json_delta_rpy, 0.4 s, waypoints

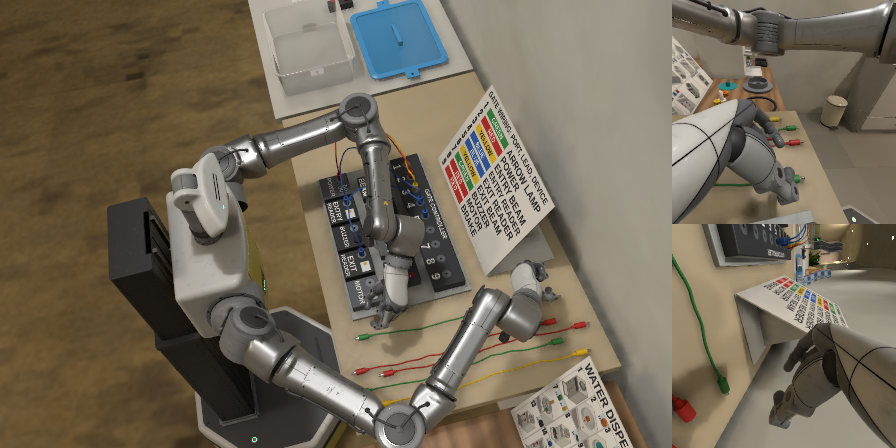R 803 -224 941, 75 13 -64, -12 99 6, 18, tips 16 27 122, 17 75 124, 7 47 80, -11 43 71. L 371 -183 916, -64 -7 -77, -8 100 -2, 18, tips 16 -27 122, 18 -74 123, 7 -47 80, -11 -43 72. Base. Camera 319 -890 2399, 2 56 -83, 97 -22 -13

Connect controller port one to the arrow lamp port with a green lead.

{"right": {"position": {"x": 37.5, "y": 3.0, "z": -94.3}, "rotation": {"roll": 0.0, "pitch": -0.3, "yaw": -10.6}, "thumb": {"thumb_x": -0.1, "thumb_y": 0.2, "thumb_z": 0.0}, "index": {"index_x": 0.2, "index_y": -0.1, "index_z": -0.1}, "middle": {"middle_x": -0.3, "middle_y": 0.2, "middle_z": -0.6}, "ring": {"ring_x": 0.0, "ring_y": 0.7, "ring_z": -0.8}}, "left": {"position": {"x": -24.6, "y": -10.8, "z": -71.3}, "rotation": {"roll": 0.0, "pitch": 0.0, "yaw": -7.4}, "thumb": {"thumb_x": 0.4, "thumb_y": -0.1, "thumb_z": 0.0}, "index": {"index_x": 0.1, "index_y": -0.5, "index_z": 0.1}, "middle": {"middle_x": 0.0, "middle_y": 0.0, "middle_z": 0.1}, "ring": {"ring_x": 0.0, "ring_y": 0.0, "ring_z": 0.1}}, "base": {"forward": 0.2, "left": -0.1, "turn_left": 0.0}}
